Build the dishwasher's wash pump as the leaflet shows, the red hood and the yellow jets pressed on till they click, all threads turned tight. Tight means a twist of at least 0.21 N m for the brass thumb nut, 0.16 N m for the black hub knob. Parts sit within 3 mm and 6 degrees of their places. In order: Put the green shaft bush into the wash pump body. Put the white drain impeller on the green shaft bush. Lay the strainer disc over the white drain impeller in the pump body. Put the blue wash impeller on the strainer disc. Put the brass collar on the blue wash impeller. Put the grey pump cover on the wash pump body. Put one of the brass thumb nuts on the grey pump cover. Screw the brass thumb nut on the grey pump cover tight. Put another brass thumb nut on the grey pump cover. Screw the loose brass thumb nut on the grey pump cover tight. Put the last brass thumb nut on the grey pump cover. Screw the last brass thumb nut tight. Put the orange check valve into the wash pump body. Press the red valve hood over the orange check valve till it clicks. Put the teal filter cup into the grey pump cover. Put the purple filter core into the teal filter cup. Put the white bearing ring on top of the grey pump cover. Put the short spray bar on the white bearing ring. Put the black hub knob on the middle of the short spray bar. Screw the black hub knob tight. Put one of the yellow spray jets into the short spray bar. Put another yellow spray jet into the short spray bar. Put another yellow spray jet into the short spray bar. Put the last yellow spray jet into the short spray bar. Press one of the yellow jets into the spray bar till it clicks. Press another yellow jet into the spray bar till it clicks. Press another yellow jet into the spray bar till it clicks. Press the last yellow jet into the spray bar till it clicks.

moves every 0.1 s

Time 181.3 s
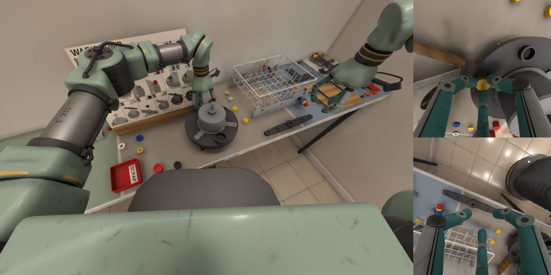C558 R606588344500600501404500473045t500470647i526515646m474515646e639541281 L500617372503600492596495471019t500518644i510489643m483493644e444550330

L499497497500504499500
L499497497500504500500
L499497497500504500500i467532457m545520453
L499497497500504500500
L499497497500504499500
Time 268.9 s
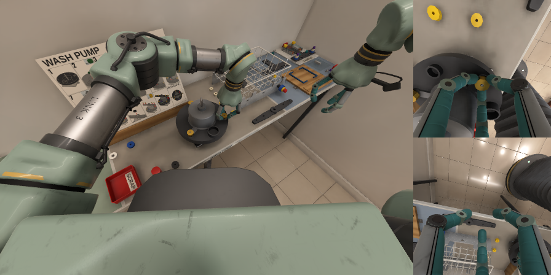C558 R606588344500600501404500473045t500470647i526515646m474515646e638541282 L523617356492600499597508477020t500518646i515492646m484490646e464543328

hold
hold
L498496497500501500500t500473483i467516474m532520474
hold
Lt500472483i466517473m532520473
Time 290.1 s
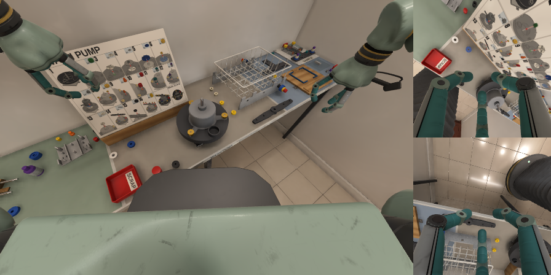C558 R607587345500600501404500473045t500470647i526515646m474515646e639541282 L416562335506597522457483588040t500528647i524486646m476486646e368527275

L425493513505456501500
L426493515505457502500
L427493516505459502500
L427493515504460503500
L427495515504463503500
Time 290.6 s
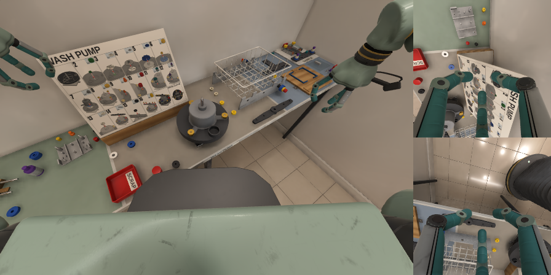C558 R607588345500600501404500473045t500470647i526515646m474515646e639541282 L382559343487596526412477541040t500528647i524486646m476486646e364530267

L428499515503466504500
L433505514502471504500e503498507
L441511512502477504500
L451519510501485503500
L460528508
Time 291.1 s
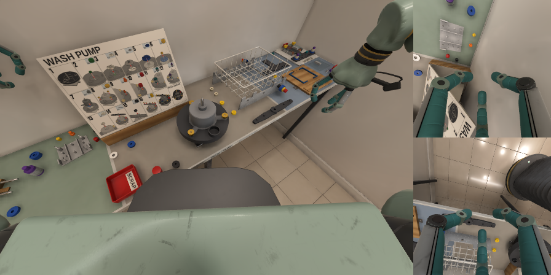C558 R607588345500600501404500473045t500470647i526515646m474515646e639541282 L354565348474594521404473505040t500528647i524486646m476486646e365531269

L471537506
L481545504501500501500
L490556501
L496565500
L500572499
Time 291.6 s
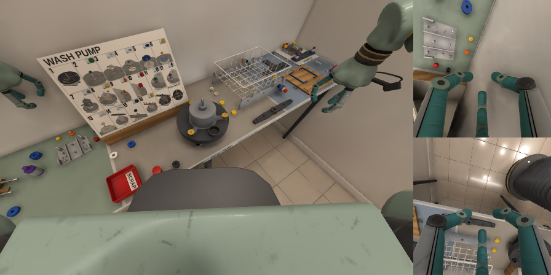C558 R607587345500600501404500473045t500470647i526515646m474515646e639541282 L347590350473594521404472505040t500528647i524486646m476486646e363541268

L501573499
L501569499
L501560499
L501544498e501512506
L501528498e501505505
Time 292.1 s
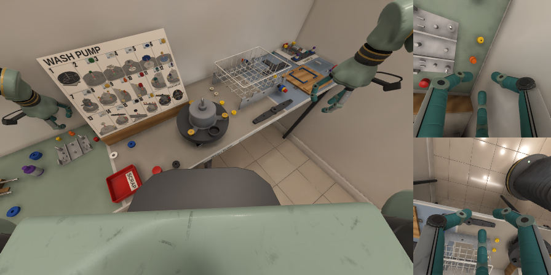C558 R607588345500600501404500473045t500470647i526515646m474515646e639541282 L347617350473594521404472505040t500528647i524486646m476486646e362551267

L501514499e502503505
L501507499
hold
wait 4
L501498499
L502498499
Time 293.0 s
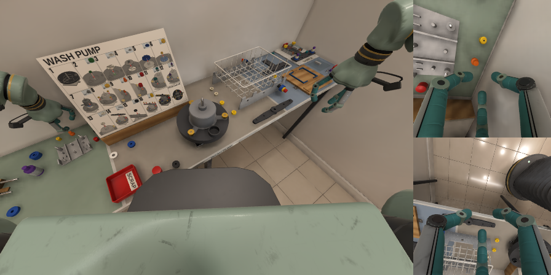C558 R607587345500600501404500473045t500470647i526515646m474515646e639541282 L347621350473594522404472505040t500528647i524486646m476486646e362552268

hold
hold
hold
L496505494t500496500i497502500m503502500
L492513490t500495500i492504500m504502500
L490521488t500495500i496502500m504502500
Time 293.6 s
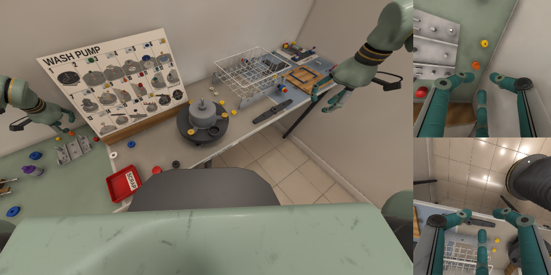C558 R607587345500600501404500473045t500470647i526515646m474515646e639541282 L345624348473594522404472505032t500524647i520488646m479488646e362553267

L492525490t500495500i496502500m504502500
L496523494t500495500i497502500m504502500
L498518497t500499500i499500500m502501500
L500511499t500491496i489507495m511507495
L501505499t500499500i499501500m502501500
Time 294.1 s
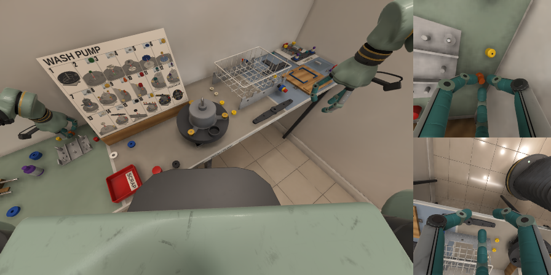C558 R607587345500600501404500473045t500470647i526515646m474515646e639541282 L344633347473594521404472505015t500516645i513492644m486492644e362556266

L501501499t500492497i491505496m509505496
Lt500487494i484509491m515509491
Lt500503501i504498502m497498502
Lt500508503i509495504m492495504
Lt500511505i512493506
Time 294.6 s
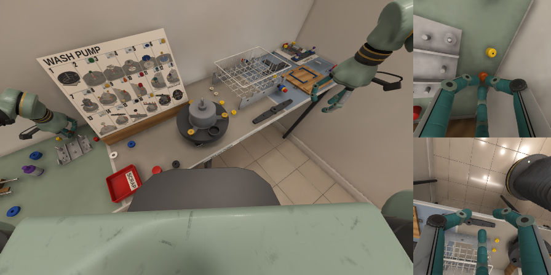C558 R607587345500600501404500473045t500470647i526515646m474515646e639541283 L344633347473594522404472505016t500516645i514492646m486492645e362556267

Lt500508503i505497502
Lm499499501
Lt500503501i499501499
hold
Lt500500501i499500500
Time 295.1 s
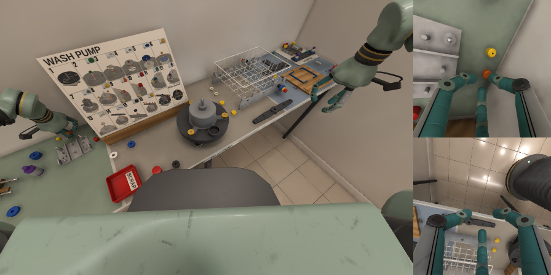C558 R607587345500600501404500473045t500470647i526515646m474515646e639541283 L344633347473594522404471505024t500522647i516491646m484490647e362556267

hold
Lt500498500
hold
L500501498t500492499i496503500m505503500
L499503497t500492499
Lt500492499i496503500m505503500
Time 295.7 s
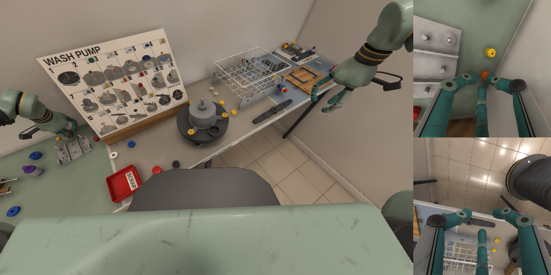C558 R607587345500600501404500473045t500470647i526515646m474515646e639541283 L343633347473594522404471504015t500516647i514492647m487492647e362556267

L500504497t500494500i495503500m505503500
Lt500495500i495502500m505503500
Lt500495500i495503499m505503499
L499499498t500501500i495503499m505503499
L499488497i496503500m501501499
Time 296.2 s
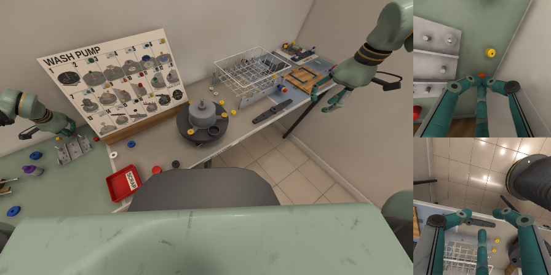C558 R607588345500600501404500473045t500470647i526515646m474515646e639541283 L343633347473594522404471504002t500509646i508496647m492495647e361556267

L499469498t500498499i498501499m503503498
L500447499t500493497i493503495m508505495
L501431499t500492497i493504495m509505495
L502424498t500497501i497501500m503501500
L501423499t500497501i497501501
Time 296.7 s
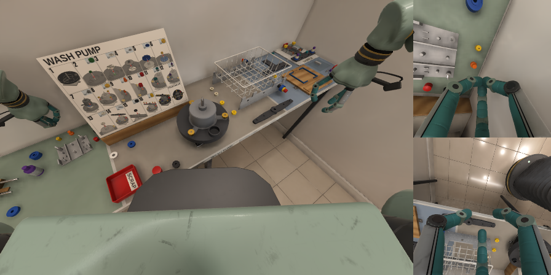C558 R607587345500600501404500473045t500470647i526515646m474515646e639541282 L343610346473594522404472504000t500508646i507497646m494496647e361550262

L501425500t500496500e503475507
L504431499t500495497i493504496m508505496
L509439498t500494497
L518450496i493504496
L528459496t500495498
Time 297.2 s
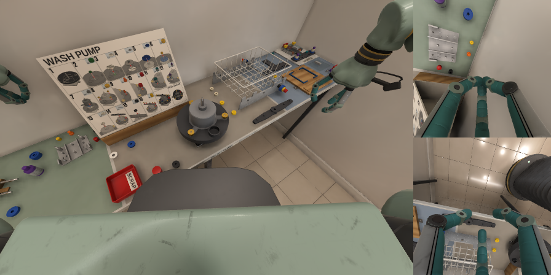C558 R607587345500600501404500473045t500470647i526515646m474515646e639541282 L345582346473594522404472505000t500507647i506496648m494496648e361540264

L540468495
L550476494
L560484493
L569491492i494504496m507504496
L574496491500501500500
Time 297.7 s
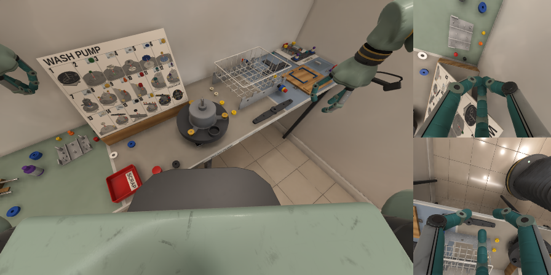C558 R607587345500600501404500473045t500470647i526515646m474515646e639541283 L370570343473594522404471504000t500507647i506496648m494496648e363535267

L576501491500504499500m506504496
L561503492499505499500
L535503495
L512500497
hold
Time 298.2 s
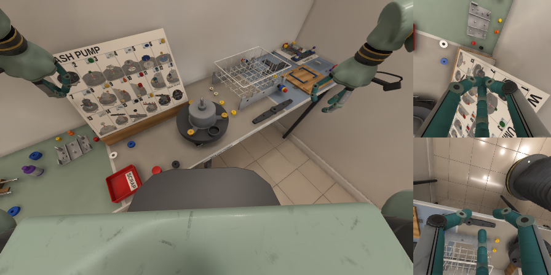C558 R607588345500600501404500473045t500470647i526515646m474515646e639541282 L393571341474594523405471509000t500507647i506497647m494496647e366533274

hold
hold
Lt500496498
Li494503497
L500500500
hold
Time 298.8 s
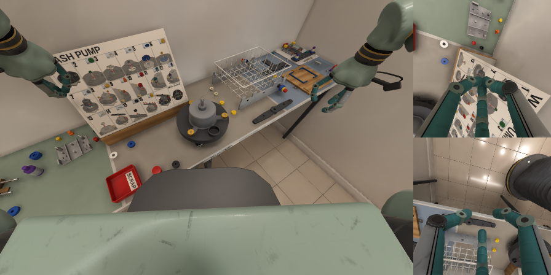C558 R607587345500600501404500473045t500470647i526515646m474515646e639541282 L393571341474594522404472509000t500507647i506496647m494496647e366533274

hold
hold
L527500495501508500500i495503497
L554502492501516500500
L573504490500523500500e515492528
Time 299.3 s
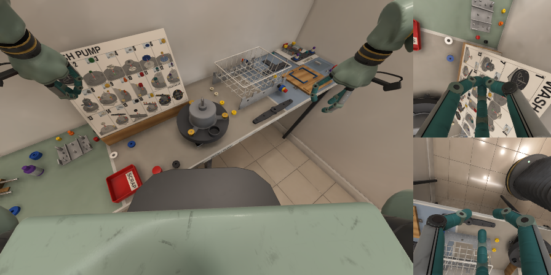C558 R607587345500600501404500473045t500470647i526515646m474515646e639541283 L405572340477594526406472521000t500507647i507496647m494496647e367533276

L576504491500526500500m505504497
L575504495500528500500
L574505499500529500500
L573505507500531499500
L572505514500532499500
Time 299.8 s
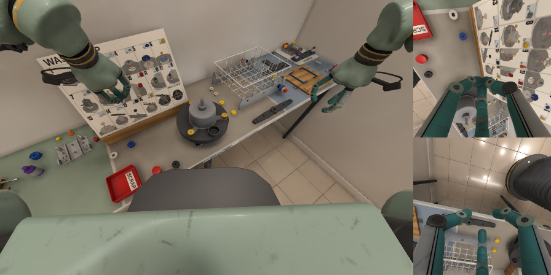C558 R607588345500600501404500473045t500470647i526515646m474515646e639541282 L440575340491594534426471560000t500507647i506496647m494496647e378530294

L571505521500533499500
L569506526500533499500
L568506531500534499500
L566506534500534499500
L564506536500533500500
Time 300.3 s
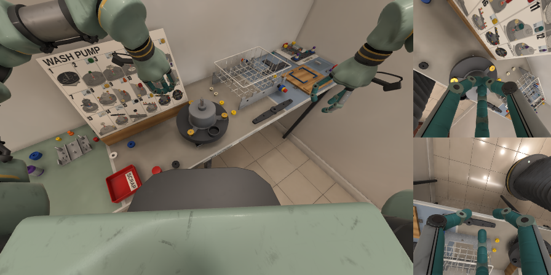C558 R607588344500600501404500473045t500470647i526515646m474515646e639541282 L472578353509594532467472590000t500507647i506496647m494496647e398532313

L562507538501532500500
L560512537501530499500
L556516536501528499500
L549522531501525499500
L542527527501522499500
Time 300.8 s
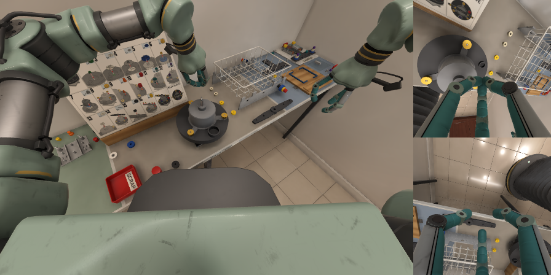C558 R607588344500600501404500473045t500470647i526515646m474515646e639541282 L498584368522594526506472596000t500507647i506496647m494496647e420537325

L532534521501519499500
L524539516501517500500t500497498
L514544510501515500500
L507546505501513500500
L502538502500510499500t500496498
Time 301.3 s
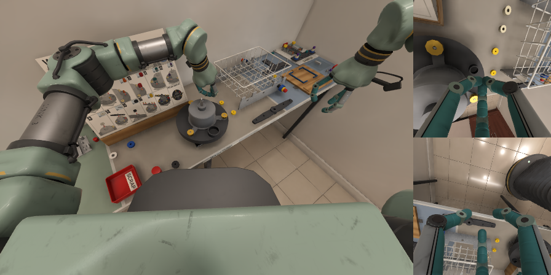C558 R606588344500600501404500473045t500470647i526515646m474515646e638541282 L509603375528594519532472591000t500508647i506497647m494497647e431549328

L499527500
L498514499501502500500
L498508498501501500500
hold
L499500499500500500500
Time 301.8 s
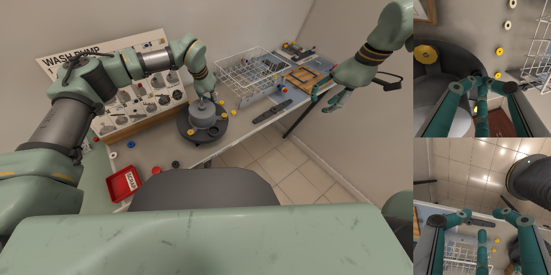C558 R607588344500600501404500473045t500470647i526515646m474515646e639541282 L509611375530594518537471588000t500508647i506497647m494497647e431555328

hold
hold
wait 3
L498498498
hold
hold
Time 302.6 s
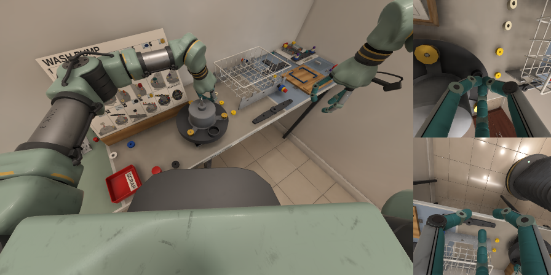C558 R606588344500600501404500473045t500470647i526515646m474515646e639541282 L509611375529594518537472589000t500508647i506497647m494497647e431555328

hold
L498488498m505503497
L495476497t500500498i499500498m501501498
L488462494500497500500t500507499i506496499m494497499
L479455490499494500500t500512500i511494500m489494500
L467454486499490500500i510494500m490494500
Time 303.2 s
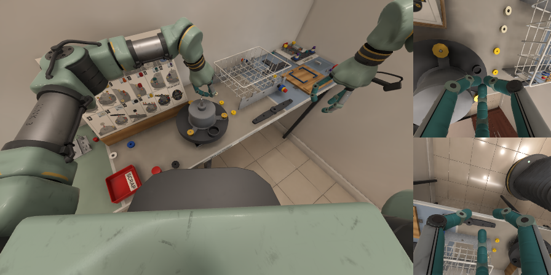C558 R606588344500600501404500473045t500470647i526515646m474515646e638541282 L505600374529594519534472590010t500514646i511494646m489494646e427547327

L456458482499486501500
L446465478498482501500t500501500
L439471475498479501500m499499500
L434476473497477501500i500500501
L431479472497475501500i499500500m501500500
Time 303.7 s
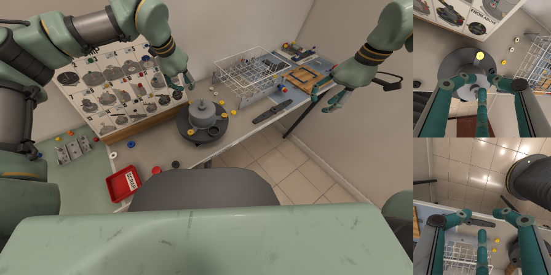C558 R607588344500600501404500473045t500470647i526515646m474515646e639541282 L484585366523595523511474596024t500520647i517490646m483490647e406537318

L431481472496473501500t500499500
L431483473496472501500
L431483474496471501500
L429482476496471501500
L428482479496470500500
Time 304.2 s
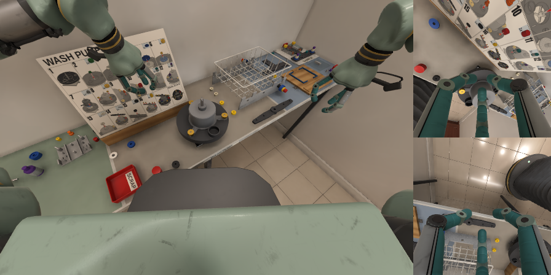C558 R607588344500600501404500473045t500470647i526515646m474515646e639541282 L449576353509596526464479591022t500519647i517490646m483490646e384532301

L428483482496470499500
L427484485497469499500
L427483488497469499500
L426483491497470499500
L426484493496471499500
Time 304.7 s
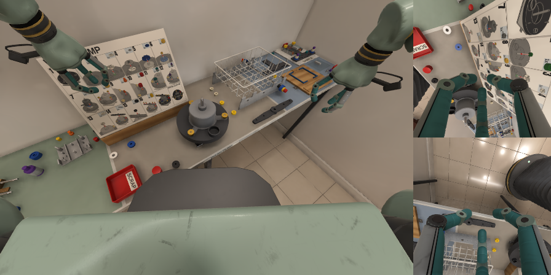C558 R607588345500600501404500473045t500470647i526515646m474515646e639541282 L415569347500597523425485564022t500519647i517490646m483490646e371531283

L426484495497471499500
L426484496497472499500
L426484497498473498500
L426485497499474498500
L428488497499476499500
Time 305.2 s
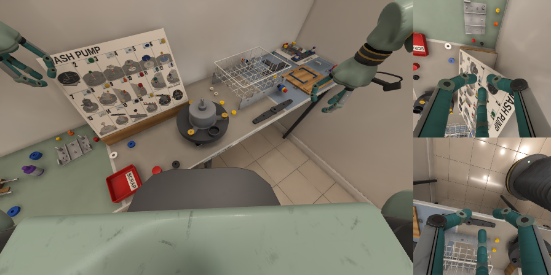C558 R607588345500600501404500473045t500470647i526515646m474515646e639541282 L380562346495598517404490526022t500519647i517490646m483490646e366530272

L430492496499479499500
L435499497499482499500
L442506497499485499500
L452515498500490500500
L463523498500494501500
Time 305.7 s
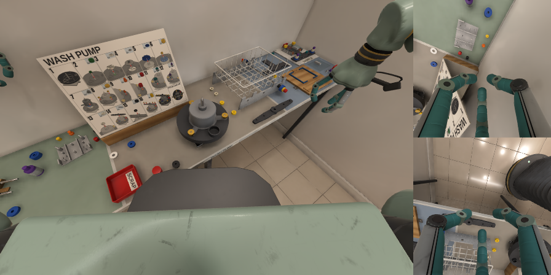C558 R607587345500600501404500473045t500470647i526515646m474515646e639541282 L351563345493599513400493499022t500519647i517490646m483490646e366530272

L474533498500497501500
L483542498
L491555499
L497565499
L501571499
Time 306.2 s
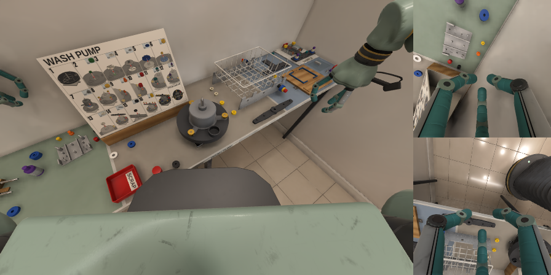C558 R607587345500600501404500473045t500470647i526515646m474515646e639541282 L343585345492599512400492496022t500519647i517490646m483490646e363541269

L501572498
L501568498
L501560498
L501544499e500511502
L501528499
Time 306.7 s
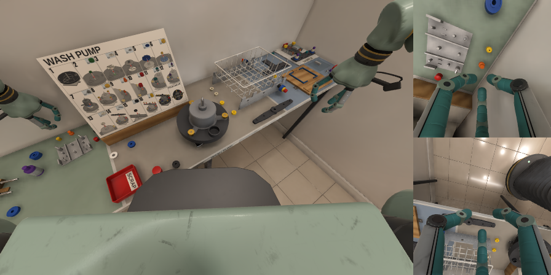C558 R607587345500600501404500473045t500470647i526515646m474515646e639541282 L343616344492599513400493496022t500519647i517490646m483490646e362551267

L501513499
L501506499
L501502499
hold
hold
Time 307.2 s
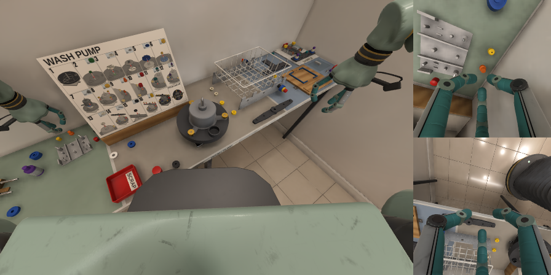C558 R607587345500600501404500473045t500470647i526515646m474515646e639541282 L343620344492599513400493496022t500519647i517490646m483490646e362552268

hold
hold
hold
L502498499
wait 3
L498507503
L497517506
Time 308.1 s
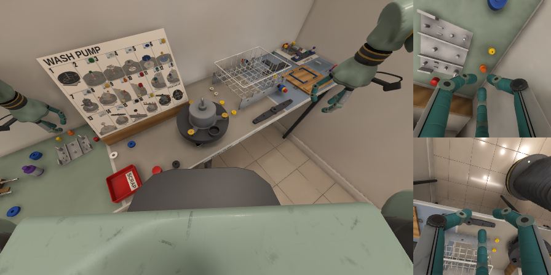C558 R607587345500600501404500473045t500470647i526515646m474515646e639541282 L343620345492599513400492496022t500519647i517490646m483490646e362552268

L497526507
L497529505
L498525502
L499519500
L500511499
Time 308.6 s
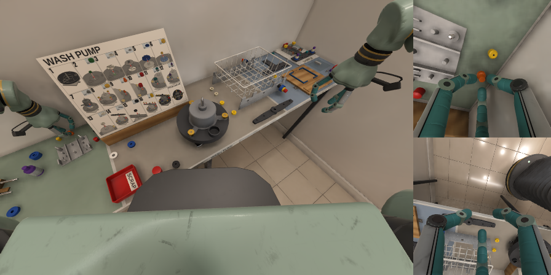C558 R607588345500600501404500473045t500470647i526515646m474515646e639541282 L342633347492599513400493496022t500519647i517490646m483490646e364557273

L501506498
hold
L501500499
hold
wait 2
Lt500496500i497502500m503502500
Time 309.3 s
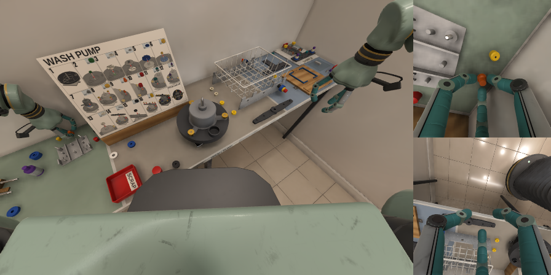C558 R607587345500600501404500473045t500470647i526515646m474515646e639541282 L342635347492599513400493496022t500519647i517490646m483490646e364558273

L500499498t500495500i496503500m504502500
Lt500495500m504502500
Lt500495500i496502500m504503500
L500498499t500495500i496502500m504503500
L500496499t500495500i496502500m504503500
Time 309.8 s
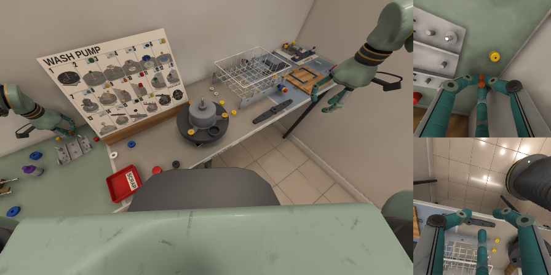C558 R607587345500600501404500473045t500470647i526515646m474515646e639541282 L342635347492599513400493496011t500512647i513493647m488493647e364558273

L500487499t500498498i497502498m503502498
L501474499t500494496i492505495m509505495
L501454499t500490494i487508492m513508491
L501438499t500489494i487508492m514508491
L501427499
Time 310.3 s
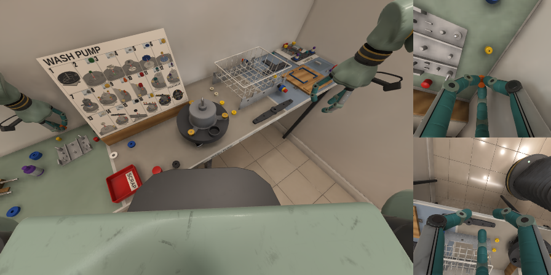C558 R607587345500600501404500473045t500470647i526515646m474515646e639541282 L342620347492599513400492496008t500511646i511494646m489494646e363553271

L501423499i487507492
L501424499500504500500t500490495m513507493
L502427498500508500500
L507436498500510500500
L514444497500510500500
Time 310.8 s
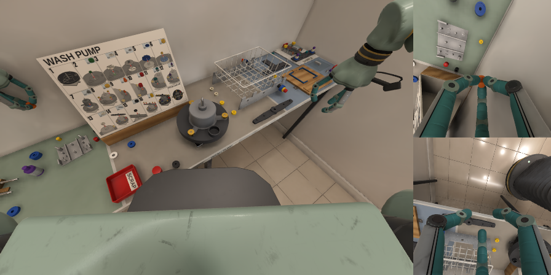C558 R607587345500600501404500473045t500470647i526515646m474515646e639541282 L343587347493599514400492504008t500511646i511494646m489494646e364541271

L524455496500510500500
L534463495500511500500
L546473494500513500500
L555480493499514500500
L565488491499517500500e500495497
